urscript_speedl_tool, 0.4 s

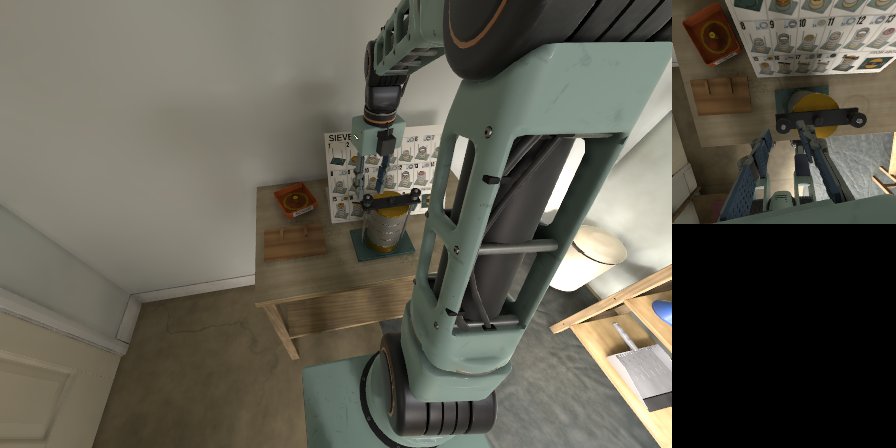R 87 435 487, 0 100 0, 93 0 36, 44. Base. Head -10 50. Camera 692, 0 77 64, 100 0 0

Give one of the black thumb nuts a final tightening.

speedl(in_tool([-0.086, 0.040, -0.143, 0.00, 0.00, 0.00]), a=5)
rq_move(102)
set_base([0.000, 0.000, 0.000])
set_head([0.00, 0.00])
